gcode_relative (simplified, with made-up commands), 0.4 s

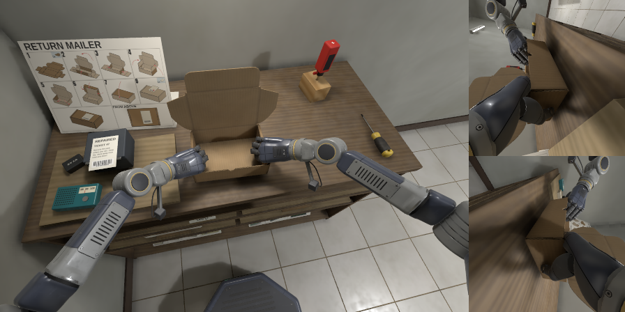R 603 -110 857, 64 8 -77, -2 100 8, 6, tips 12 35 124, 21 55 124, 4 55 124, -13 56 121, -27 57 109. L 604 116 859, 64 -10 -76, 4 99 -10, 6, tips 16 -35 124, 20 -55 123, 4 -57 124, -12 -58 122, -27 -59 109. Base. Camera 260 64 1473, 48 -11 -87, -19 -98 2

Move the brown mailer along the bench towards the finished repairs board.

T1 G91 G1 X5.3 Y0.6 Z-13.2 A0.0 B-0.2 C0.4 S0.0
T1 M100 (thumb) 0.8 1.0 -0.3
T2 G91 G1 X4.1 Y2.2 Z-13.7 A0.0 B0.1 C0.3 S0.0
T2 M100 (index) 0.1 -1.0 1.2
